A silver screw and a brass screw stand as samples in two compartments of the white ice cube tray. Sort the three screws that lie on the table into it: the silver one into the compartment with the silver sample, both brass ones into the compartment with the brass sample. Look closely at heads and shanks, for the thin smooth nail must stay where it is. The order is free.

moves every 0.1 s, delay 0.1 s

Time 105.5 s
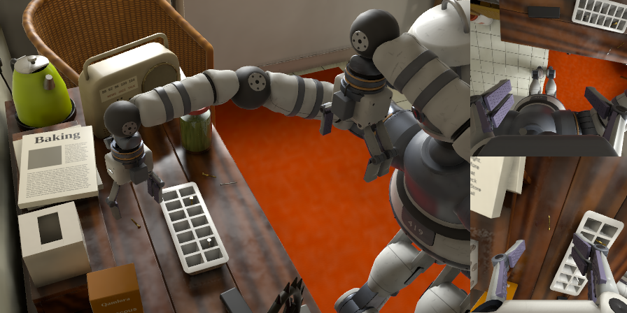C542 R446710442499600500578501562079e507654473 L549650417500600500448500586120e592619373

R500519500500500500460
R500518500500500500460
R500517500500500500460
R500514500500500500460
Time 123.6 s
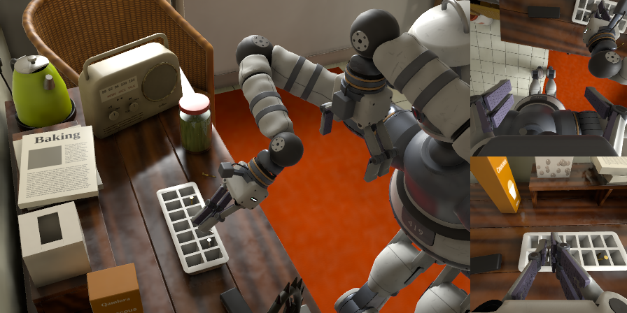C542 R484709429430567475467500594007e511656508 L549650417500600500448500586120e592619373

R499510502
R500513502
R500515501
R500513500
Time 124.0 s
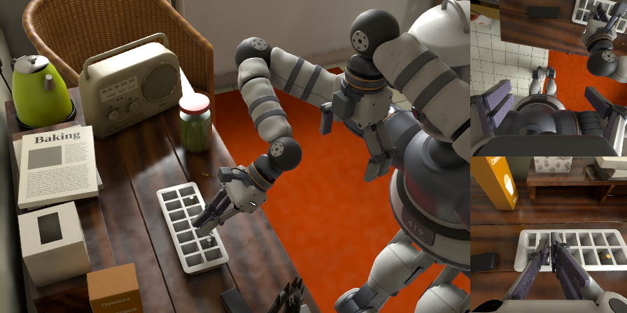C542 R484713430430567476467500594007e511657508 L549650417500600500448500586120e592619373

R500509500
R500505500500500500515
hold
hold
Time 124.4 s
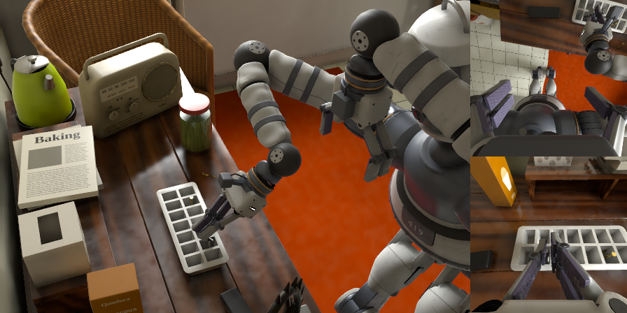C542 R484716430430567475467500594007e510659507 L549650417500600500448500586120e592619373

hold
hold
hold
hold
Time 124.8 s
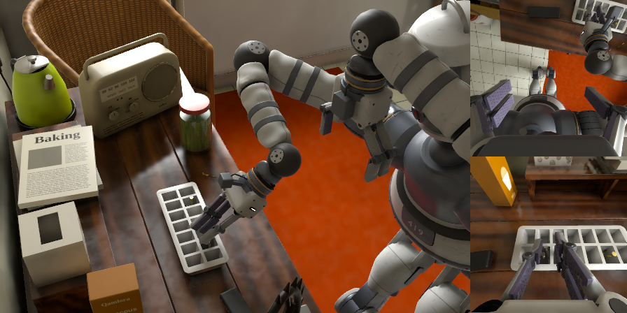C542 R484717430430567475467500594022e510659507 L549650417500600500448500586120e592619373

hold
hold
R499495504499501498500
R499489510499502496500
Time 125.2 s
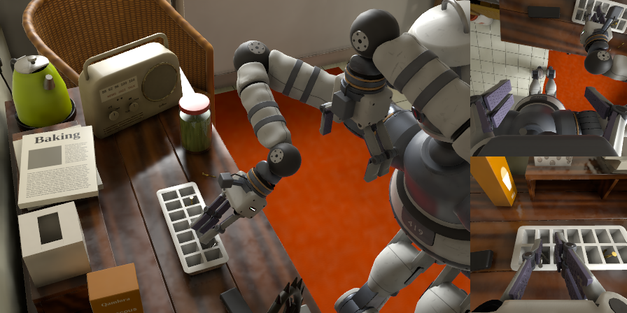C542 R484716430430567475467500594022e510659507 L549650417500600500448500586120e592619373

R498483521499504491500
R497481530499506486500e517503534
R496483538498509482500
R496488543499510481500e519513534
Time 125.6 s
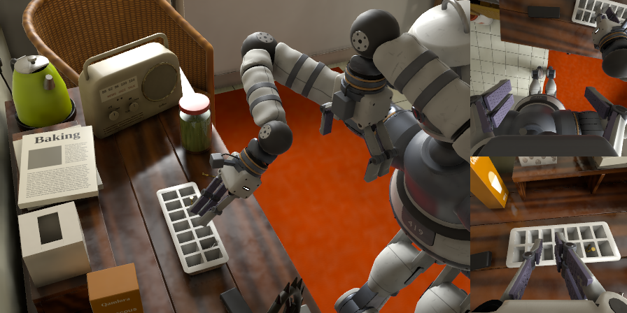C542 R483710439438576478473506596022e514659516 L549650417500600500448500586120e592619373

R497492544499511480500e517516529
R497496544500511480500e514517523
R496499544501512481500
R496502545502512481500
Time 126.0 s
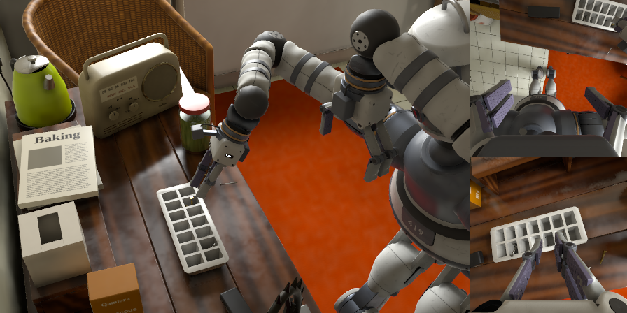C542 R482707456458589484489512599022e521665529 L549650417500600500448500586120e592619373

R496504545503512481500
R496508545503512481500
R496513544504513481500
R496517543505513482500
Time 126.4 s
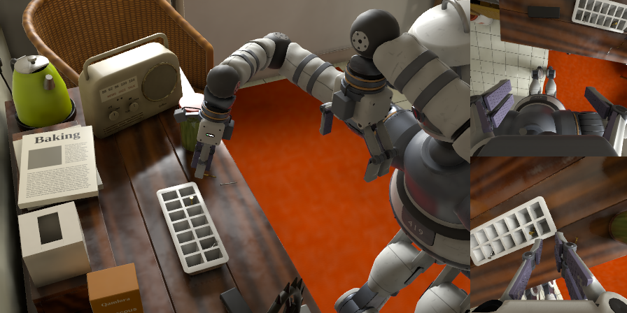C542 R480709473480598492508510599022e525668534 L549650417500600500448500586120e592619373

R496522537505511485500
R497525530505509489500
R498522519504506493500
R499516510
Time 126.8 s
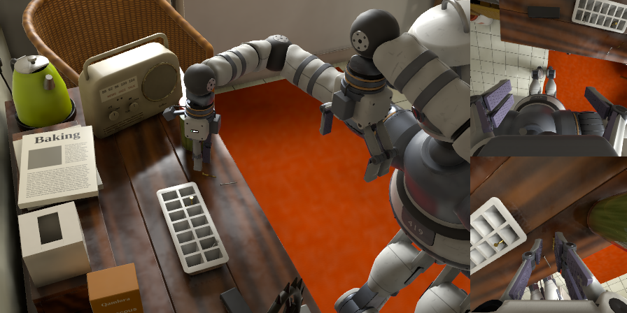C542 R479717486498600498523502597022e526671535 L549650417500600500448500586120e592619373

R500508504501501499500
hold
hold
hold
R499504501
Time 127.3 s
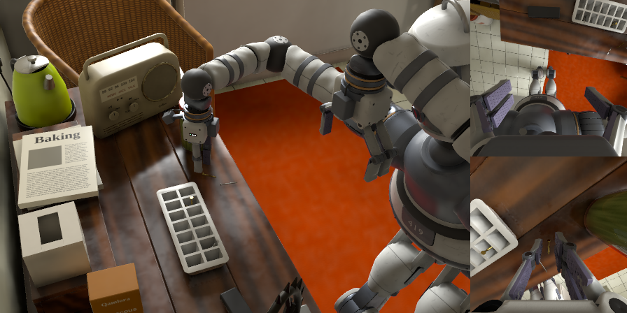C542 R479720488500600500525500597022e526672535 L549650417500600500448500586120e592619373

R499509502
R499514503
R499517503500501500500
R499515502
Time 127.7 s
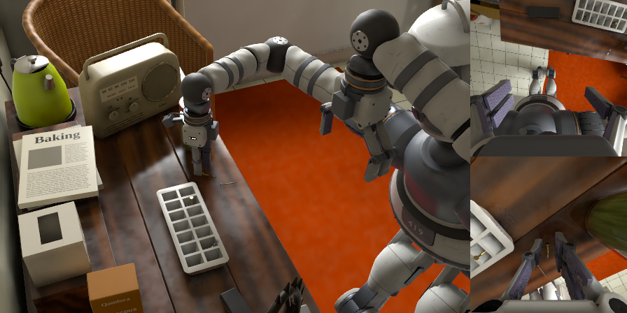C542 R478724489500600500524500597022e526673536 L549650417500600500448500586120e592619373

R500511501
R500505500
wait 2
R500502500500500500490
R500502500500500500490
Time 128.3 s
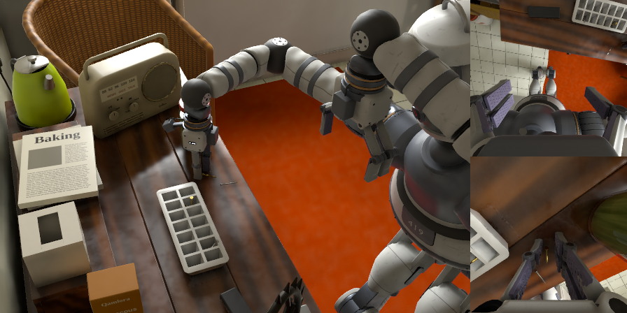C542 R478727489500600500525500597022e527673536 L549650417500600500448500586120e592619373

R500502500500500500490
hold
R500501500500500500494
hold
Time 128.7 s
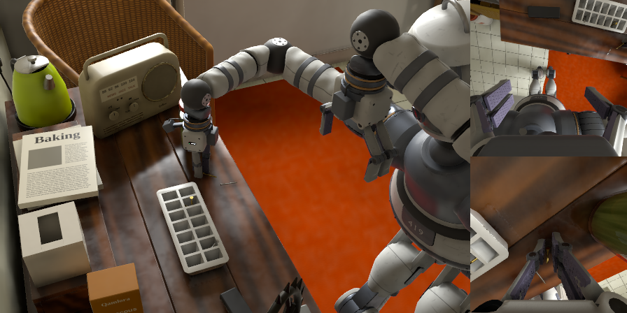C542 R478727489500600500525500597012e527673536 L549650417500600500448500586120e592619373

R500501500
hold
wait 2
R500495499499499501500
R499487497499498502500
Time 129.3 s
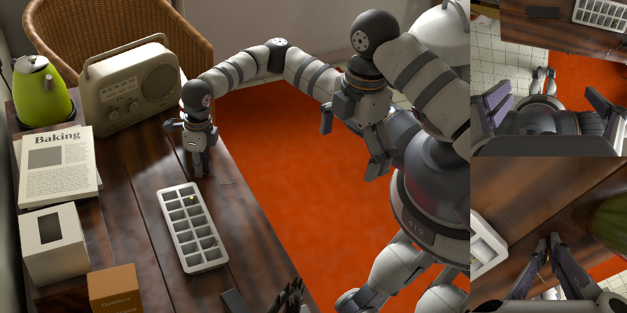C542 R478728489500600500525500597007e527673536 L549650417500600500448500586120e592619373

R499474493498496505500
R498466489498494508500
R498466485497491513500
R497470481496489516500
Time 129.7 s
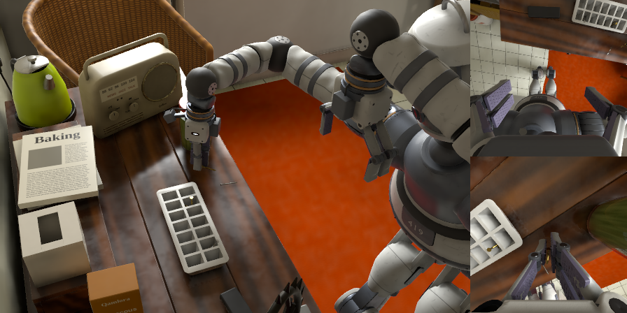C542 R477717486492600497519504598007e527672536 L549650417500600500448500586120e592619373

R497476478496488517500
R496481478497488517500
R496487478498488518500
R497490479498488518500
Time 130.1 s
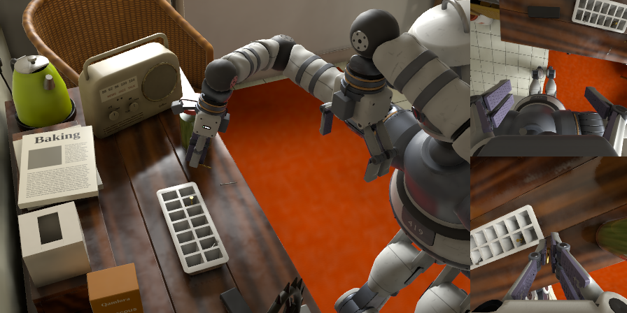C542 R476708478470595490501511599007e529672538 L549650417500600500448500586120e592619373

R497493479499488518500
R497495479499489518500
R496498478500489519500
R496500479501490520500
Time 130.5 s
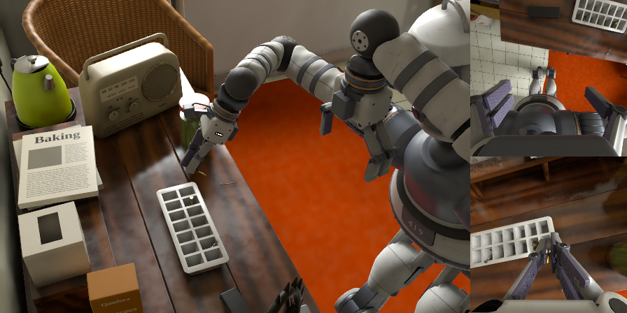C542 R475706469449584483483510598007e530674539 L549650417500600500448500586120e592619373

R496504480501491519500
R497507482501492517500
R498508486501493512500
R499507491501496508500
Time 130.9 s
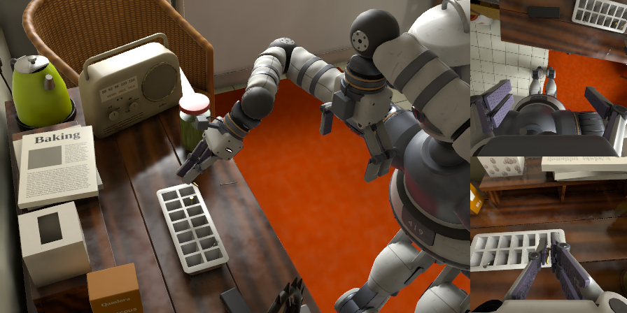C542 R474707462433570477470502595007e531675539 L549650417500600500448500586120e592619373

R500505495
R500503498500499501500
hold
R500500501
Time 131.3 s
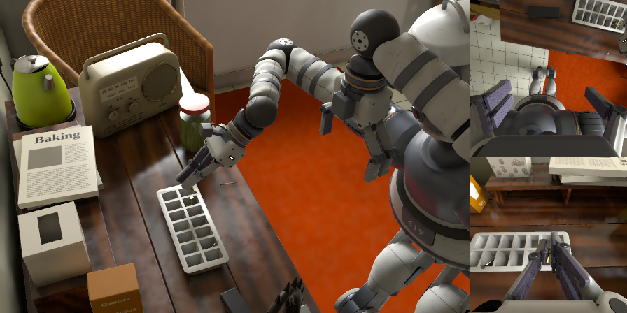C542 R474709460430567475467500594007e530676539 L549650417500600500448500586120e592619373

hold
R500500500500499501500
R500502500500498502500
R500504501499495504500
